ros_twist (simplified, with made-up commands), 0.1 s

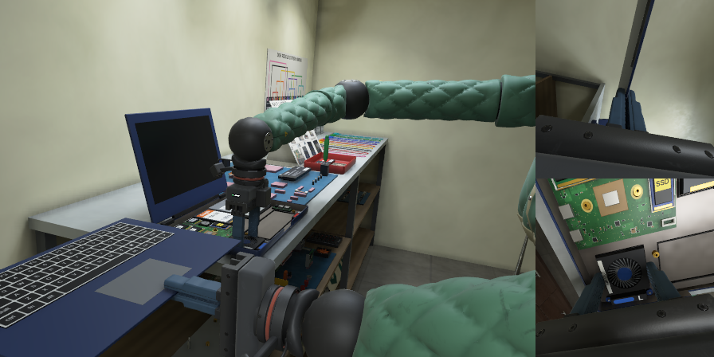R 716 270 22, 0 0 -100, 1 -100 0, 63. L 654 613 89, 100 0 0, 0 0 100, 3. Base. Camera 392 999 343, 35 -91 -23, -93 -37 6

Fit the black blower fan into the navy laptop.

right_twist: {linear: {x: -0.005, y: 0.001, z: -0.004}, angular: {x: 0.00, y: 0.00, z: 0.00}}
right_gripper: {position: 0.076}
left_twist: {linear: {x: 0.000, y: 0.000, z: 0.000}, angular: {x: 0.00, y: 0.00, z: 0.00}}
left_gripper: {position: 0.000}
cmd_vel: {linear: {x: 0.000, y: 0.000}, angular: {z: 0.00}}
